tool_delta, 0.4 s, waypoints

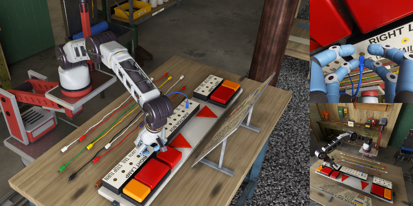R -17 876 891, -13 95 27, -86 3 -51, 20, tips 18 -18 131, 18 18 131, -18 11 143, -18 -11 144. Base. Camera 1807, 1 60 80, 100 -1 0

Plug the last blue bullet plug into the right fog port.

R504501522500500500501t500500500i500500499m500482491r500519491 B500500500
